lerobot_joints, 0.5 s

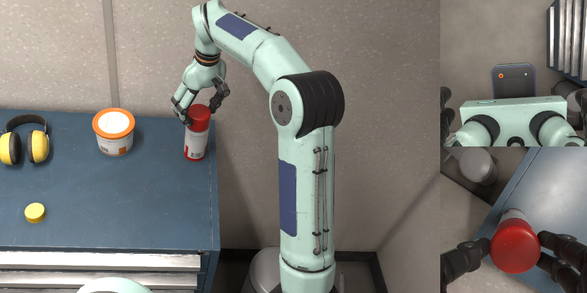R joints 45 7 -22 82 -29 85 -121, 254 -747 174, 2 0 -100, 87 50 2, 55, tips 0 -40 176, 15 39 178, -15 38 178. L joints -54 14 -3 86 -51 116 102, 368 -15 358, 0 0 -100, 0 -100 0, 152, tips 0 92 177, 15 -91 178, -15 -91 178. Torso joints 538. Camera 328 93 1000, -11 -65 -75, -99 4 12
{"right_j1.pos": 45.2, "right_j2.pos": 7.1, "right_j3.pos": -22.1, "right_j4.pos": 82.4, "right_j5.pos": -29.2, "right_j6.pos": 85.5, "right_j7.pos": -121.1, "right_grip.pos": 36, "right_thumb_x.pos": 0.0, "right_thumb_y.pos": -39.5, "right_thumb_z.pos": 176.0, "right_index_x.pos": 15.2, "right_index_y.pos": 38.5, "right_index_z.pos": 177.6, "right_middle_x.pos": -15.2, "right_middle_y.pos": 38.2, "right_middle_z.pos": 177.8, "left_j1.pos": -53.8, "left_j2.pos": 14.4, "left_j3.pos": -3.3, "left_j4.pos": 86.5, "left_j5.pos": -50.7, "left_j6.pos": 116.4, "left_j7.pos": 102.2, "left_grip.pos": 100, "left_thumb_x.pos": 0.0, "left_thumb_y.pos": 92.0, "left_thumb_z.pos": 176.6, "left_index_x.pos": 15.2, "left_index_y.pos": -90.6, "left_index_z.pos": 178.0, "left_middle_x.pos": -15.2, "left_middle_y.pos": -90.6, "left_middle_z.pos": 178.0, "t1.pos": 538.0}

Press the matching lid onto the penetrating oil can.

{"right_j1.pos": 45.7, "right_j2.pos": 7.9, "right_j3.pos": -22.2, "right_j4.pos": 84.0, "right_j5.pos": -27.6, "right_j6.pos": 82.6, "right_j7.pos": -120.4, "right_grip.pos": 26, "right_thumb_x.pos": 0.0, "right_thumb_y.pos": -15.6, "right_thumb_z.pos": 170.0, "right_index_x.pos": 15.2, "right_index_y.pos": 19.4, "right_index_z.pos": 173.6, "right_middle_x.pos": -15.2, "right_middle_y.pos": 20.1, "right_middle_z.pos": 173.8, "left_j1.pos": -53.9, "left_j2.pos": 14.8, "left_j3.pos": -3.3, "left_j4.pos": 86.0, "left_j5.pos": -50.9, "left_j6.pos": 116.7, "left_j7.pos": 102.1, "left_grip.pos": 100, "left_thumb_x.pos": 0.0, "left_thumb_y.pos": 92.0, "left_thumb_z.pos": 176.6, "left_index_x.pos": 15.2, "left_index_y.pos": -90.6, "left_index_z.pos": 178.0, "left_middle_x.pos": -15.2, "left_middle_y.pos": -90.6, "left_middle_z.pos": 178.0, "t1.pos": 537.4}
